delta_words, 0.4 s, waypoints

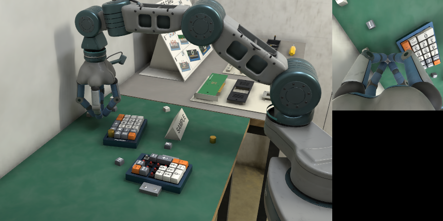R -187 484 929, 0 100 0, 5 0 -100, 11, tips 0 -15 156, 15 0 156, 0 15 156, -15 0 156. Base. Camera 530, 1 46 89, 100 -1 0

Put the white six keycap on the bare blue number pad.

R right 59 up 23 near 72 cw 33 close 11t500507497i492500495m500490495r509500495 B500500500
